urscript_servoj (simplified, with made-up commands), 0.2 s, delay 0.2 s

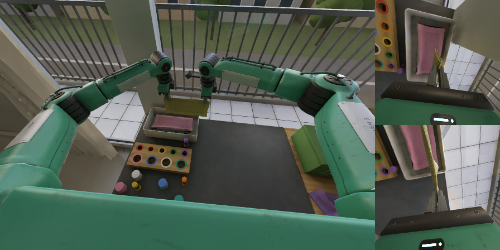R joints 86 17 -93 78 81 -82 -25, 683 -38 227, 11 -1 -99, 99 -6 11, 4. L joints 72 30 -71 83 69 -92 -44, 692 160 225, 10 -2 -99, 99 -5 11, 6. Torso joints 642. Base. Head 5 52. Camera 132 7 724, 61 5 -79, 9 -100 0
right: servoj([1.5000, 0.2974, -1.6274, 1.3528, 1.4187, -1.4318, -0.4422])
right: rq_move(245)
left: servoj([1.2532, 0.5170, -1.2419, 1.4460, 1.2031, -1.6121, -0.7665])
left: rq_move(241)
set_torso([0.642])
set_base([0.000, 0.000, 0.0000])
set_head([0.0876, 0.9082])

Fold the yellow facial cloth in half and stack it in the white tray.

right: servoj([1.5027, 0.1332, -1.6399, 1.1590, 1.4129, -1.4046, -0.4656])
right: rq_move(250)
left: servoj([1.2624, 0.5890, -1.2432, 1.3792, 1.2188, -1.5518, -0.8921])
left: rq_move(238)
set_torso([0.640])
set_base([0.000, 0.000, -0.0001])
